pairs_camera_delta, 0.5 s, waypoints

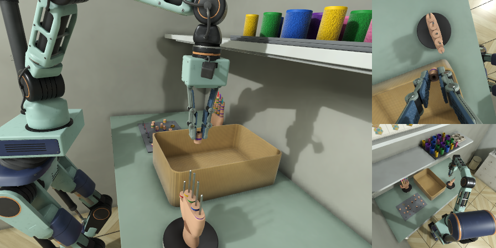R 33 16 555, -7 92 39, -97 4 -26, 18. Base. Camera 531, 6 -92 -39

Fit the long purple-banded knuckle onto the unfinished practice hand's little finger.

position x=+2 y=+90 z=-92 rotation rx=-0.3 ry=-4.7 rz=-1.8 grip=-18
